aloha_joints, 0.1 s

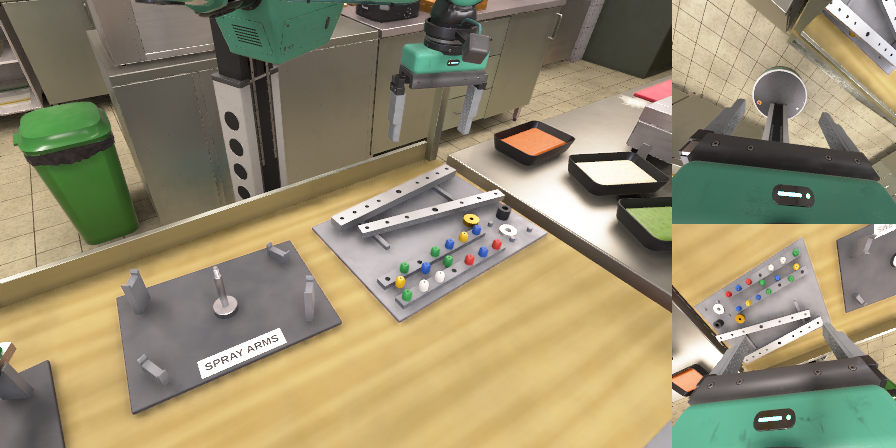R joints 112 51 -110 91 -78 89 -103, 629 -345 262, -1 -3 -100, -64 -77 3, 110. L joints 110 24 -80 123 -66 94 -78, 371 26 353, 1 0 -100, 0 -100 0, 110. Torso joints 714. Base. Camera 823 -899 549, -42 64 -65, 83 56 1
[1.919, 0.414, -1.400, 2.143, -1.144, 1.648, -1.368, 1.00, 1.947, 0.883, -1.913, 1.588, -1.359, 1.551, -1.790, 1.00, 0.714, 0.000, 0.000, 0.000]

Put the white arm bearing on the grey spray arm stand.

[1.920, 0.413, -1.399, 2.143, -1.142, 1.648, -1.366, 1.00, 1.859, 0.762, -1.886, 1.462, -1.379, 1.497, -1.641, 1.00, 0.714, 0.000, 0.000, 0.000]
